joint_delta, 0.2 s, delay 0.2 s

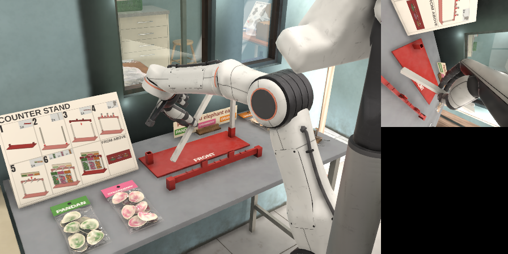R joints -7 19 86 -69 62 -5, 723 -103 195, -9 -72 -69, 99 0 -13, 10, tips 21 48 176, 34 80 178, 9 80 178, -14 60 80, -31 60 72. Torso joints 362. Base. Camera -245 520 722, 76 -49 -43, -55 -84 -1

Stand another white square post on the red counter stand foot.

R407600422279617537490t502522493i498489496m499490496r500500500l501500500 B500500500
